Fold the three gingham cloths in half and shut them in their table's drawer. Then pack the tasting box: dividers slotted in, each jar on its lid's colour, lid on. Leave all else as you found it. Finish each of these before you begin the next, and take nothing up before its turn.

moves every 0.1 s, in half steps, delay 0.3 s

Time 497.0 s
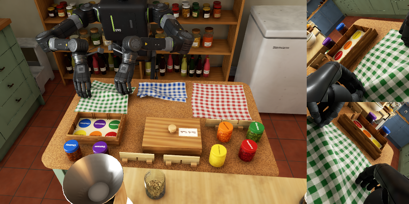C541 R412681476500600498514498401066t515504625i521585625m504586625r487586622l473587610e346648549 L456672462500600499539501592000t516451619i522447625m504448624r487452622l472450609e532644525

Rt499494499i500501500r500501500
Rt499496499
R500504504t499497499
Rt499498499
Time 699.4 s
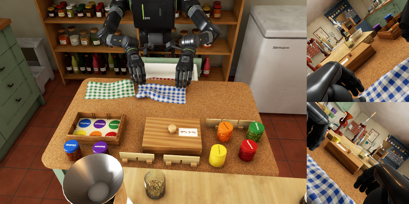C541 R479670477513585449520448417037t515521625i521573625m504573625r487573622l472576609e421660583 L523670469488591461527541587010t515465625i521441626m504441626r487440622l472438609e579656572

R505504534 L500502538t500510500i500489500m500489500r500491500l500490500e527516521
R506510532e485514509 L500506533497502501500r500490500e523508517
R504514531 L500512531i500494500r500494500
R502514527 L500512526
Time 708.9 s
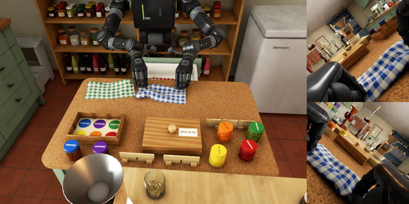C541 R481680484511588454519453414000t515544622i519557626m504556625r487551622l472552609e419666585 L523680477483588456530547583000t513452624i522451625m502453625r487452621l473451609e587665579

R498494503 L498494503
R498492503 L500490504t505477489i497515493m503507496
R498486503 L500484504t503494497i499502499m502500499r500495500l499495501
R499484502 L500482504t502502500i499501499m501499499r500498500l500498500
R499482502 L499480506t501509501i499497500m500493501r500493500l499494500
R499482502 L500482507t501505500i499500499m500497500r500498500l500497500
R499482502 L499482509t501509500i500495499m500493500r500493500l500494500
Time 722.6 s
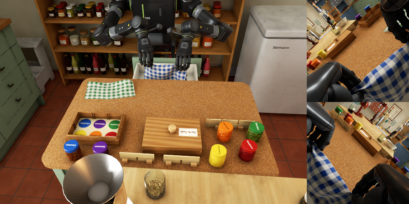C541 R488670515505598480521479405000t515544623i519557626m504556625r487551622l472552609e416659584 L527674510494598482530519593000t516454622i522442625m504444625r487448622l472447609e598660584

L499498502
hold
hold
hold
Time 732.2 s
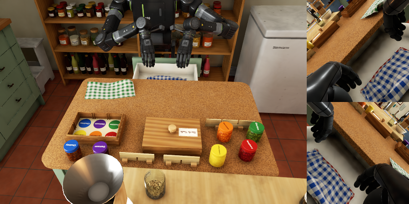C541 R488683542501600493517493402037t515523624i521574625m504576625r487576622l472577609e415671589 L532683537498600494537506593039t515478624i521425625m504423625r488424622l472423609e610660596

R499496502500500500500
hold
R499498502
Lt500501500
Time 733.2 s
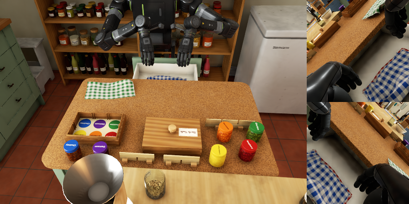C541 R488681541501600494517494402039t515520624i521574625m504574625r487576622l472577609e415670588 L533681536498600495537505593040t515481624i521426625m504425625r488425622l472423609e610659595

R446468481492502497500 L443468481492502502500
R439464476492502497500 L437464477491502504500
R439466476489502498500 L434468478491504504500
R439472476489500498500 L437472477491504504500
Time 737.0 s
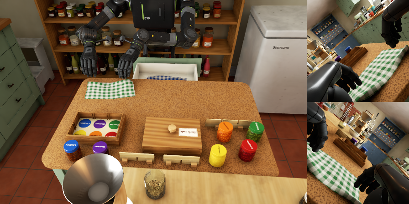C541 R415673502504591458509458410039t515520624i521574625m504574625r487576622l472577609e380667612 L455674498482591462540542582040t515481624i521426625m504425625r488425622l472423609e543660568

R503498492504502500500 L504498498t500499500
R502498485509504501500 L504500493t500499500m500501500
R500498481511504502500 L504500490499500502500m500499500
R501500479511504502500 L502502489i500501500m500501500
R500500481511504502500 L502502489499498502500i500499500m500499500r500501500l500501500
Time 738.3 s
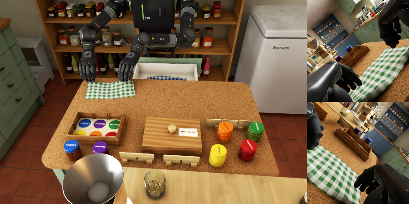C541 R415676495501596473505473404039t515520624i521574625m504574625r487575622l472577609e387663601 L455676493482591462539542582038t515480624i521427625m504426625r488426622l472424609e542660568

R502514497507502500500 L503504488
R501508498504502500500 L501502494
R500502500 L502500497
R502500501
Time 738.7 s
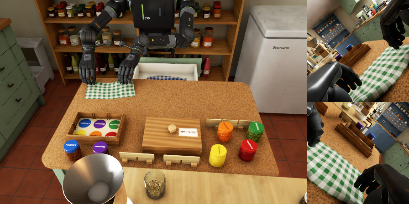C541 R415679494501598479504479402039t515520624i521574625m504574625r487574621l472577609e390662599 L455677490482591462538542582038t515480624i521427625m504427625r488426622l472424609e540660568

R503498502500500500500 L502498501
hold
hold
Rr500498500l500498500 Lt500499500r500504500l500504500
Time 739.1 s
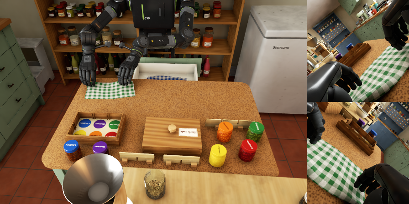C541 R415680493500598481503481402039t515520624i521574625m504574625r487574621l472576609e391662598 L455678488483591461538542582037t515479624i521427625m504427625r488426622l472424609e539659569

Rt501507500i500497500m500498500 Lt500493499i500503500m500501500r500505500l501506500
R502498501t501516497i500492499m500496499 Lt500498500i500501500m500502500r500502500l501502500
Rt502525493i500487497m500493498 Lt500495499i500502500r500503500l500503500
Rt499496501i500501500m500499500 Lt501488498i500506499m500504500r500503500l500503500
Rt499487503m500502501 Lt500499500i500501500m500500501r500501500l500501500
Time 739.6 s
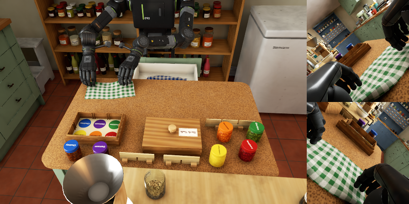C541 R415680493500598481503481402038t515521624i521573625m504574625r487573621l472575609e391662598 L455678488483591461538542582035t515477624i521428625m504427625r488429622l472427609e539660569

Rt499486504i500505502m500501501r500497500l500498500 L502498501t500496500i500503500m500502500r500503500l500502500
L502500501t499507502i500499501m500501500r500498500l500498500
R502498504t500502500i500497500m500496500r500496500l501496500 Lt500503501i500499501m500501500r500502500l500502500
Rt501507499m500499500 Lt500497500i500502500m500502500r500504500l500504500
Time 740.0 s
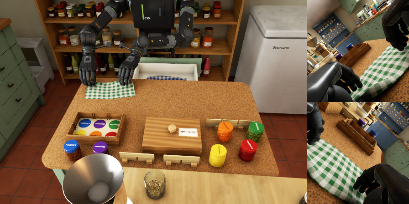C541 R415681493500598481503481402030t515525624i521570625m504571625r487572621l472574609e391662598 L455678488483591461538542582024t515470623i521432625m504430625r488432622l473430609e539660569

Rt501516496i500493498m500497499 Lt501500500i500502500m500502500r500501500l500501500
R502498501t502521494i500491497m500496498l500499500 Lt500501500m500502500
R502498501i500491498m500495499r500498501l500497500 L503498502t500501500i500501500m500501500r500501500l500501500
R502498501t499490503i500504502m500500501r500499501l500498500 L503500502t500494499i500503499r500504500l500504500
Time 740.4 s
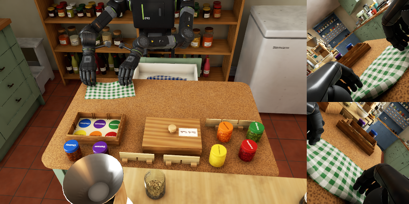C541 R415681493500598481503481402025t515528624i521568625m504568625r487568621l473570610e391662598 L455679488483591461538542582024t515471624i521432626m504432625r488435622l472433609e539660569

Rt499488504i500505502r500495500l500495500 Lt500498500i500502500m500502500r500501500l500501500
Rt499496502i500501500m500500501r500495500l500495500 Lt500496499i500503499r500503500l500503500
Rt499494502i500501501m500499501r500499500l500500499 Lt500492498i500505499m500503499r500503500l500503500
Rt499496501i500502500m500501500r500499500l500499500 Lt500502500i500500501m500501500r500501500l500501500
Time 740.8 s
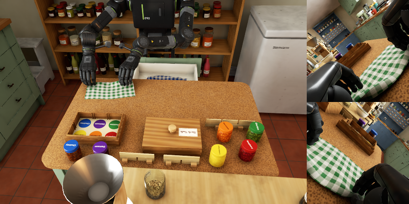C541 R415681493500598481503481402011t516538622i521563624m504565624r487567622l473568610e391662598 L455679488483591461538542582020t515470624i521435625m504433625r488437622l472434609e539660569

R503498502t500501500i500499500m500499500r500497500l500498500 L502498501t500496499i500502500m500502499r500502500l500502500
Rt500499501i500498500m500498500r500500499l500500501 Lt500504502i500499501m500501501r500498500l500498500
Rt501503500i500499500m500498500r500498500l500498500 Lt500497500i500503499m500501500r500503500l500503500
Rt501510497i500495499m500497499r500498500l500498500 Lt501490497i500506498m500503499r500503500
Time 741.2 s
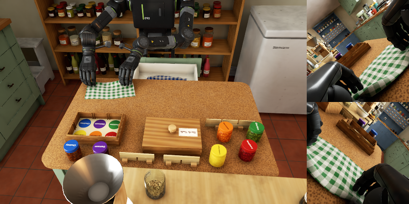C541 R415681493500598481503481402019t515531624i521565625m504566625r487563622l472565609e391662598 L455679488483591461538542582015t515467623i521437625m504436625r488438622l472436609e539660569

Rt500497500i500500501m500499500r500501500l500501499 Lt500502500i500499500m500501500r500498500l500499500
Rt500496501i500500501r500499500l500500499 Lt499503501i500498501r500501500l500501500
R502498501t500500501i500501500m500499500r500498500l500498500 Lt500499500i500501500m500501500r500502500l500502500
Rt500499501i500498500m500498500r500499500l500499500 Lt501487496i500507498m500503499
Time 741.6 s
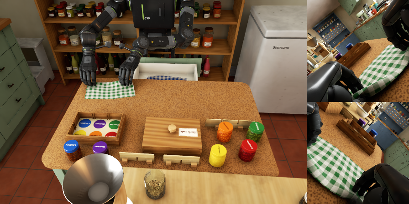C541 R415681493500598481503481402009t516538623i521561624m504563625r487561622l472563610e391662598 L455679488483591461538542582006t516461622i521441624m504438624r488441622l472439609e539660569

Rt500503499i500496499r500496500l500496500 Lt500502501i500501500m500502500r500498500l501498500
Rt501509497i500493498m500497499r500496500l500496500 Lt500501500i500499500r500502500l500502500
Rt501516494i499490497m500495498r500496500l500496500 L502500501t500494498i500503499m500502499
Rt502519493i499490497m500494498 Lt502482493i499509497m500505498r500504500
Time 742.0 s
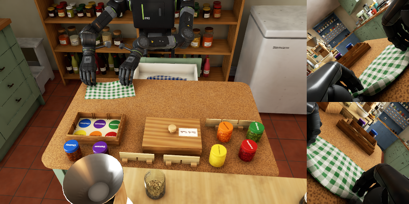C541 R415681493500598481503481402012t515535624i521561625m504561625r487560622l472562609e391662598 L455679488483591461538542582002t516458622i521443624m504440624r488442622l472440609e539660569

R502498504t502515493i499491497 Lt502483493i499509497
Rt502514494r500499500l500499500 Lt500506502i500497501m500498501r500499500l501499500
Rt501511496i500492498r500498500l500498500 Lt500497499i500502499m500501500r500501500l501501500
Rt501507497i500493498 Lt501490496i500506498m500503499
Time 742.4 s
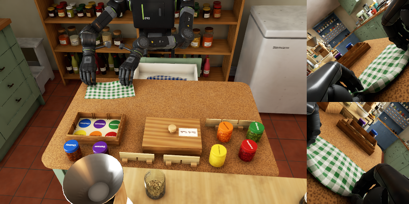C541 R415681493501598481503481402000t516543621i520556624m504557624r487556622l472558609e391662598 L455679488483591461538542582001t516458622i521443624m504442624r488444622l472442609e539660569

Rt502512495i500490497m501497499r500498500l501498500 Lt502480491i500511496m500506498
Lt503478490i500512496m500506498
Rt503520491i499487495m500495499 Lt503478489i499513495
Rt503522490i499486494m500495498l500499500 Lt503478489i499514495m501506498l500501500
Rt503522489i499485494m500495498r500499500 L502498501t503477488m501507497r500501500
R502498501t503522489i499484494m500494498l500499500 Li499515494l500502500
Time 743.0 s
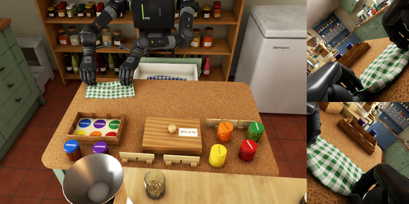C541 R415681493500598481503481402000t516543622i521556625m504555624r487553622l473555609e391662598 L455679488483591461538542582000t516457622i521442624m504443624r488445622l473443609e539660569

Rt503522489r500498500l500499500 Lm500507497r500502500
Rt503523489l500499500
Ri499483493m501494497l500498500
Rt503524488r500499500
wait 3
R501490503 L502490501
R501480503 L502482501502498501500e499484494
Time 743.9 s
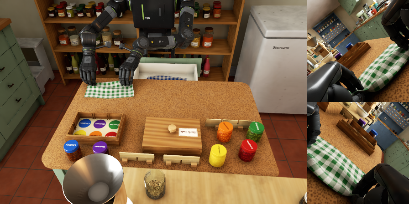C541 R415681493501598481503481402000t515544622i519556625m504554624r487550622l473552609e391662598 L455679488483591461538542582000t516457622i521442625m504443624r488447622l473445609e539660569

R501466503497500501500e494484499 L502470504503498499500
R501456506496500500500 L504464505506500499500
R502450508496500500500 L505458508506500499500
R504450509496500500500 L505458508506500499500
R506450509 L504456509504498498500
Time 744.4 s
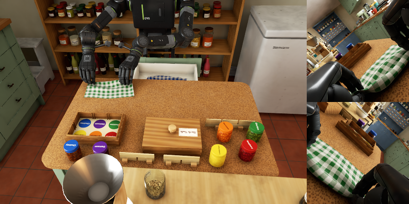C541 R414679493500598481503481402000t514544622i518556625m504554624r487550622l473552609e391661598 L455677488483591462537541583000t516457622i521442625m504443624r488447622l473445609e539658568

R505450510497498501500 L504456509506498499500
R507446511497496501500 L507454511507498497500
R510446514496496500500 L510450514507498497500
R514446516496494500500 L514450516507496497500
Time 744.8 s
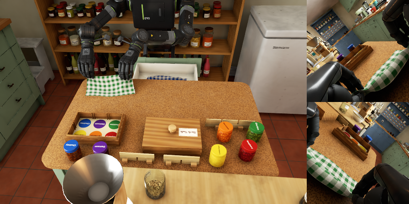C541 R414671494501598478503478402000t514544622i518556625m504554624r487550622l473552609e389658598 L455671489484592465537539584000t516457622i521442625m504443624r488447622l473445609e538653567

R515448517 L514452518506496499500
R517456518497494501500 L517460518504496498500
R519466519 L518468516504498498500
R522476518 L521480515
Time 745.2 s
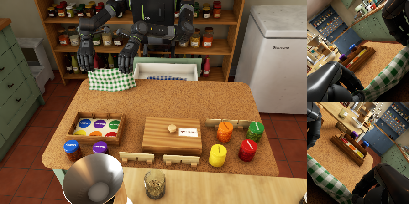C541 R416662496501597476505476403000t514544622i518556625m504554624r487550622l473552609e388654597 L456663491486594468537535586000t516457622i521442625m504443624r488447622l473445609e538648566

R522484518 L524486518
R529488518498498499500 L529488518
R533490518 L533490518503500499500
R539492517 L539490517
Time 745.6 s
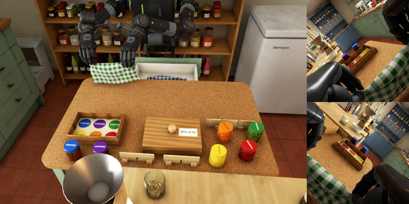C541 R419654499502597474508474404000t514544622i518556625m504554624r487550622l473552609e388652597 L460656494488595471535531588000t516457622i521442625m504443624r488447622l473445609e540646565

R543492518 L543492518e542502498
R546492517e510498492 L546494517
R550492517e511496490 L550494517
R553492517 L550492517
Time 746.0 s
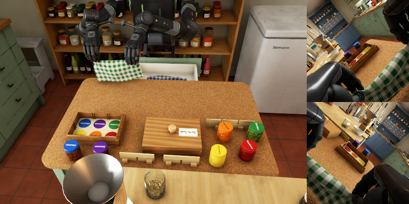C541 R424652502502596474509474404000t514544622i518556625m504554624r487550622l473552609e388653597 L464654497488595472535531588000t516457622i521442625m504443624r488447622l473445609e545647565

R553496517 L553494517
R554494515 L554494515
R554494515 L554496515
R554494515497500501500 L554496512
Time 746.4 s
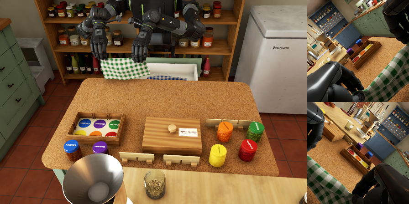C541 R433651505502596474509474404000t514544622i518556625m504554624r487550622l473552609e390653595 L474653500488595472535530588000t516457622i521442625m504443624r488447622l473445609e555648565

R553496514 L554496512501500498500
R551496513 L552496511
R549498512 L549496512
R550498510 L549498509
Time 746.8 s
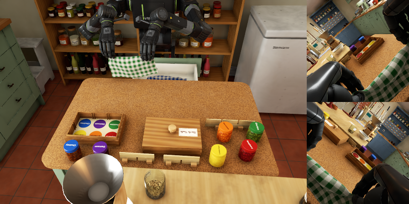C541 R443651508502596473509473404000t514544622i518556625m504554624r487550622l473552609e394653593 L484653503488595472535530588000t516457622i521442625m504443624r488447622l473445609e563650566

R550500510 L550500510
R551500508 L550500510
R551500508 L554500508
R554502508498500499500 L554502508e548504518
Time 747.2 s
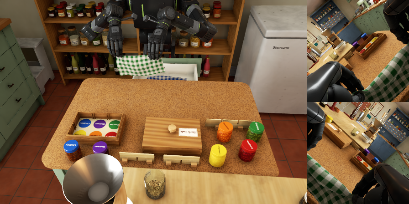C541 R453651510502596473509473404000t514544622i518556625m504554624r487550622l473552609e398653590 L494652505489595472536530589000t516457622i521442625m504443624r488447622l473445609e571651568

R554502508 L552504507499500502500e548504521
R554506508497500501500 L553506505
R552504507 L552506507
R551508506 L551508506
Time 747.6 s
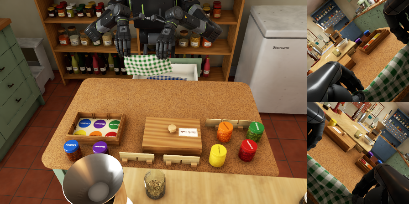C541 R461651511502596473509472404000t514544622i518556625m504554624r487550622l473552609e404653587 L502653506489595472536530589000t516457622i521442625m504443624r488447622l473445609e580652571

R547508504498500499500e528500489 L546508505497500501500
R542510505 L542510505
R537510504497500498500 L539510505
R532510506 L532510506
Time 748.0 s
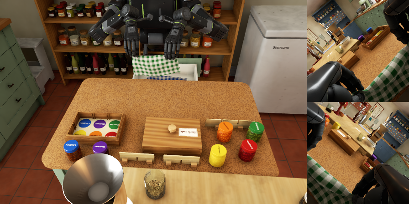C541 R473653512502596471509471405000t514544622i518556625m504554624r487550622l473552609e411654584 L513655507488595472535531588000t516457622i521442625m504443624r488447622l473445609e589654576

R527514505497500501500 L527512505497500501500
R522518507497500501500 L520516506
R517524506496500500500 L520522506496500502500
R515530507494500499500 L516530505496500502500
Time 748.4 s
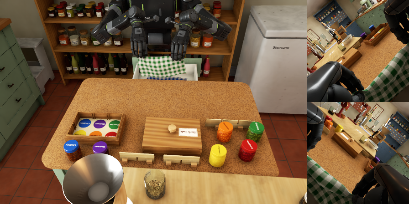C541 R480655512503595470508470405000t514544622i518556625m504554624r487550622l473552609e415655583 L521657507488595471535532588000t516457622i521442625m504443624r488447622l473445609e595655580

R513540506494500499500 L515540507494500501500
R511546505494500499500 L511548505494500501500
R508550505493500500500 L508550505493500503500
R506544506493500500500 L507544504493500503500
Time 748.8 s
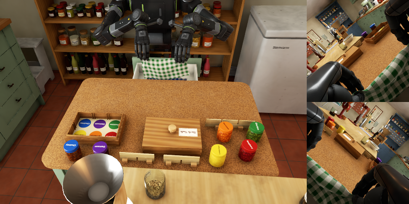C541 R484660513503595468508468406000t514544622i518556625m504554624r487550622l473552609e417658583 L525661508487594468535534587000t516457622i521442625m504443624r488447622l473445609e599658584

R502532504 L502532504
R501518503e495506504 L501516503497500501500
hold
L498498503
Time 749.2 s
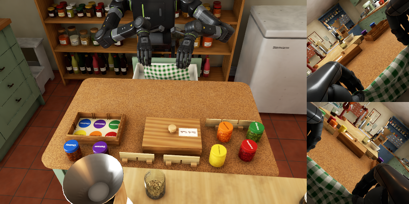C541 R487669513503593464508464407000t514544622i518556625m504554624r487550622l473552609e417664585 L527671508485592465534538586000t516457622i521442625m504443624r488447622l473445609e603663590

hold
hold
hold
hold
R493496503 L496496502
